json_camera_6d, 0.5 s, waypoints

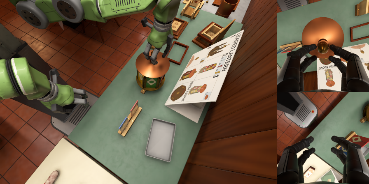R -245 47 522, 7 31 95, 96 -27 1, 47, tips 18 -32 147, 18 31 147, -18 31 147, -18 -31 147. L 80 -155 573, 1 42 91, 71 -64 29, 34, tips 18 25 146, 18 -25 146, -18 -25 146, -18 25 146. Base. Camera 703, -1 -42 -91
{"right": {"position": [-0.245, 0.047, 0.522], "rotation": [-0.262, -0.911, 0.318, 0.962, -0.272, 0.014], "gripper": 0.047, "thumb": [0.018, -0.032, 0.147], "index": [0.018, 0.031, 0.147], "middle": [-0.018, 0.031, 0.147], "ring": [-0.018, -0.031, 0.147]}, "left": {"position": [0.080, -0.155, 0.573], "rotation": [-0.700, -0.647, 0.303, 0.714, -0.637, 0.289], "gripper": 0.034, "thumb": [0.018, 0.025, 0.146], "index": [0.018, -0.025, 0.146], "middle": [-0.018, -0.025, 0.146], "ring": [-0.018, 0.025, 0.146]}, "base": [0.000, 0.000, 0.000]}

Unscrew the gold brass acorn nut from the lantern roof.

{"right": {"position": [-0.245, 0.047, 0.523], "rotation": [-0.262, -0.911, 0.319, 0.962, -0.273, 0.013], "gripper": 0.047, "thumb": [0.018, -0.032, 0.147], "index": [0.018, 0.031, 0.147], "middle": [-0.018, 0.031, 0.147], "ring": [-0.018, -0.031, 0.147]}, "left": {"position": [0.060, -0.152, 0.571], "rotation": [0.407, -0.830, 0.381, 0.913, 0.368, -0.174], "gripper": 0.021, "thumb": [0.018, 0.018, 0.146], "index": [0.018, -0.018, 0.146], "middle": [-0.018, -0.018, 0.146], "ring": [-0.018, 0.018, 0.146]}, "base": [0.000, 0.000, 0.000]}
